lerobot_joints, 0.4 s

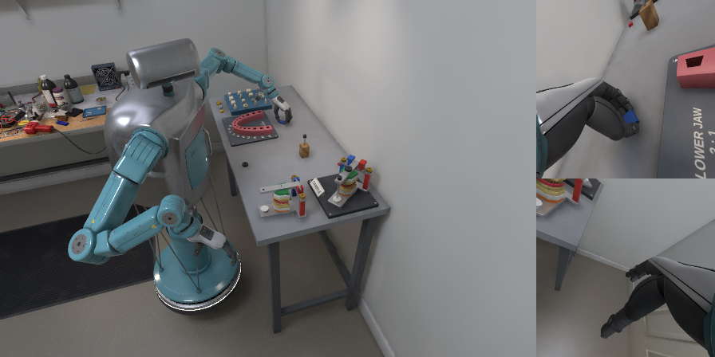R joints -26 47 44 144 58 -87 19, 318 -395 111, -9 0 -100, 100 0 -9, 96, tips 15 -12 123, 21 106 124, 4 106 125. L joints 93 95 -116 81 135 -34 -64, 389 587 14, -1 0 -100, -94 33 0, 23, tips 15 -27 124, 24 -65 125, 6 -65 125. Torso joints 267. Base. Camera 621 -992 963, -15 75 -65, 98 17 -4
{"right_j1.pos": -26.0, "right_j2.pos": 47.4, "right_j3.pos": 44.2, "right_j4.pos": 144.0, "right_j5.pos": 58.2, "right_j6.pos": -86.6, "right_j7.pos": 18.6, "right_grip.pos": 100, "right_thumb_x.pos": 15.0, "right_thumb_y.pos": -12.0, "right_thumb_z.pos": 123.1, "right_index_x.pos": 21.2, "right_index_y.pos": 105.6, "right_index_z.pos": 124.3, "right_middle_x.pos": 4.0, "right_middle_y.pos": 106.3, "right_middle_z.pos": 125.3, "left_j1.pos": 93.2, "left_j2.pos": 95.1, "left_j3.pos": -116.2, "left_j4.pos": 81.0, "left_j5.pos": 135.5, "left_j6.pos": -33.5, "left_j7.pos": -63.9, "left_grip.pos": 24, "left_thumb_x.pos": 15.4, "left_thumb_y.pos": -26.6, "left_thumb_z.pos": 123.9, "left_index_x.pos": 23.5, "left_index_y.pos": -65.0, "left_index_z.pos": 125.0, "left_middle_x.pos": 6.3, "left_middle_y.pos": -64.5, "left_middle_z.pos": 124.9, "t1.pos": 267.2, "forward.pos": 0.0, "left.pos": 0.0, "turn_left.pos": 0.0}

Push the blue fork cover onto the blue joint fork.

{"right_j1.pos": -26.1, "right_j2.pos": 47.3, "right_j3.pos": 44.3, "right_j4.pos": 144.0, "right_j5.pos": 58.3, "right_j6.pos": -86.6, "right_j7.pos": 18.5, "right_grip.pos": 100, "right_thumb_x.pos": 15.0, "right_thumb_y.pos": -12.0, "right_thumb_z.pos": 123.1, "right_index_x.pos": 21.2, "right_index_y.pos": 105.6, "right_index_z.pos": 124.3, "right_middle_x.pos": 4.0, "right_middle_y.pos": 106.3, "right_middle_z.pos": 125.3, "left_j1.pos": 93.3, "left_j2.pos": 96.1, "left_j3.pos": -114.1, "left_j4.pos": 82.4, "left_j5.pos": 132.3, "left_j6.pos": -34.6, "left_j7.pos": -60.9, "left_grip.pos": 9, "left_thumb_x.pos": 16.3, "left_thumb_y.pos": -40.7, "left_thumb_z.pos": 120.1, "left_index_x.pos": 22.7, "left_index_y.pos": -58.7, "left_index_z.pos": 123.4, "left_middle_x.pos": 6.0, "left_middle_y.pos": -58.0, "left_middle_z.pos": 122.5, "t1.pos": 267.1, "forward.pos": 0.0, "left.pos": 0.0, "turn_left.pos": 0.0}
